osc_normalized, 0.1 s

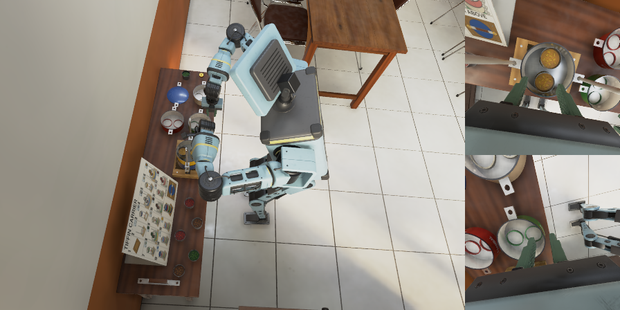R 400 -204 106, 0 -1 -100, -100 1 0, 28. L 470 50 153, 26 0 -97, 1 -100 0, 58. Base. Camera 383 841 1586, -7 -47 -88, -99 -4 10

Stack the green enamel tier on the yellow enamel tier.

[-0.005, 0.032, -0.058, 0.000, 0.000, 0.000, 0.49, -0.013, 0.121, 0.053, 0.001, -0.001, 0.029, -0.05, 0.000, 0.000, 0.000]
